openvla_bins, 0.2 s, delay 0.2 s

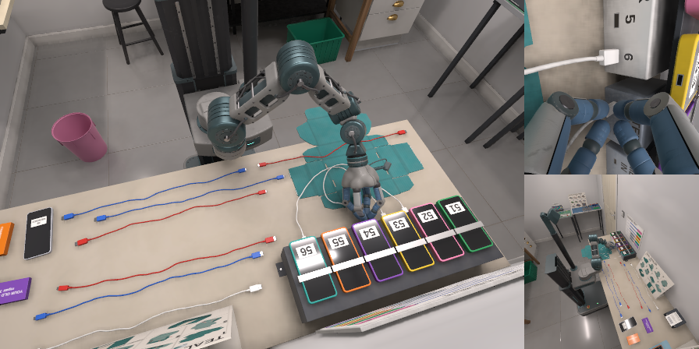R 321 125 868, 20 96 19, -54 27 -80, 15, tips 0 -17 157, 16 0 157, 0 17 157, -16 0 157. Base. Camera 1668, 2 -50 -86

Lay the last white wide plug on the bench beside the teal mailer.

119 115 119 128 125 122 32 128 128 128 128 128 128 128 128 128 128 128 128 128 128 128
